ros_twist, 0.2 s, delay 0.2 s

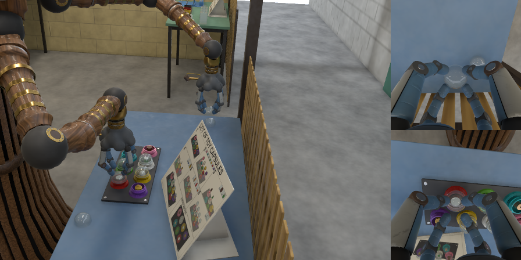R 394 -181 82, 0 0 -100, 66 75 0, 40, tips 0 -31 178, 30 0 178, 0 28 177, -29 0 178. L 732 275 129, 2 1 -100, -68 73 -1, 45, tips 0 32 178, 34 0 178, 0 -33 179, -32 0 178. Base. Camera 668 -1421 950, 0 87 -49, 100 2 5

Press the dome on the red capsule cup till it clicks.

right_twist: {linear: {x: 0.006, y: -0.150, z: 0.064}, angular: {x: 0.00, y: 0.00, z: 0.00}}
right_gripper: {position: 0.068}
right_thumb: {thumb_x: 0.000, thumb_y: -0.047, thumb_z: 0.001}
right_index: {index_x: 0.044, index_y: 0.000, index_z: 0.000}
right_middle: {middle_x: 0.000, middle_y: 0.041, middle_z: 0.001}
right_ring: {ring_x: -0.042, ring_y: 0.000, ring_z: 0.000}
left_twist: {linear: {x: -0.187, y: -0.156, z: 0.001}, angular: {x: 0.00, y: -0.01, z: -0.07}}
left_gripper: {position: 0.031}
left_thumb: {thumb_x: 0.000, thumb_y: 0.000, thumb_z: 0.000}
left_index: {index_x: 0.000, index_y: 0.000, index_z: 0.000}
left_middle: {middle_x: 0.000, middle_y: 0.000, middle_z: 0.000}
left_ring: {ring_x: 0.000, ring_y: 0.000, ring_z: 0.000}
cmd_vel: {linear: {x: 0.000, y: 0.000}, angular: {z: 0.00}}
